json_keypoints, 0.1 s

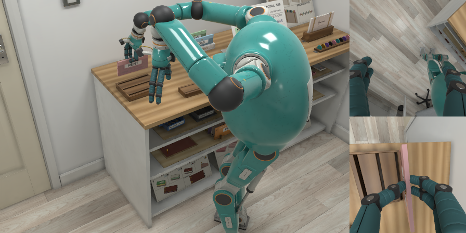R 628 -161 154, 32 -9 -94, 70 -65 30, 3, tips 0 -11 144, 12 9 145, -12 10 145. L 284 388 393, 0 1 -100, 1 -100 -1, 126, tips 0 75 145, 12 -74 147, -12 -74 147. Base. Camera -39 1378 1059, 21 -77 -60, -96 -28 2
{"right": {"points": [589.1, -149.9, 266.7, 619.7, -153.7, 150.2, 635.6, -168.5, 157.1], "thumb": [0.0, -10.6, 143.7], "index": [11.5, 9.2, 145.0], "middle": [-11.5, 9.6, 144.7]}, "left": {"points": [283.4, 386.8, 512.8, 284.2, 315.2, 391.9, 282.9, 461.3, 393.7], "thumb": [0.0, 75.1, 145.4], "index": [11.5, -74.1, 146.5], "middle": [-11.5, -74.1, 146.5]}, "base": [0.0, 0.0, 0.000]}

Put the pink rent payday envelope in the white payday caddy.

{"right": {"points": [571.0, -168.7, 306.7, 601.8, -173.5, 190.4, 615.8, -186.5, 196.4], "thumb": [0.0, 5.6, 135.4], "index": [11.5, -2.3, 139.7], "middle": [-11.5, -1.0, 139.9]}, "left": {"points": [283.4, 386.6, 512.7, 284.2, 315.1, 391.8, 282.8, 461.2, 393.6]}}
